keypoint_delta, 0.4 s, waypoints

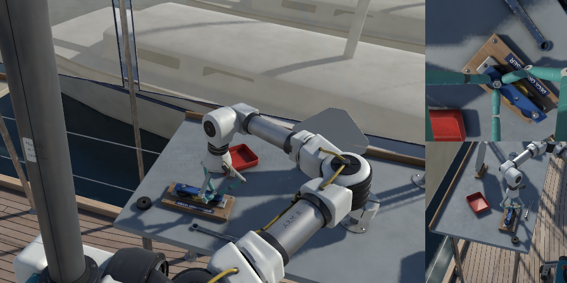R 38 824 775, 0 100 0, -100 0 6, 22, tips 0 -17 168, 15 9 168, -15 9 167. Camera 855, 2 61 79, 100 -4 0

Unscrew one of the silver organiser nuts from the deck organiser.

R500500500494500500505500499t500504500i496498500m503498500
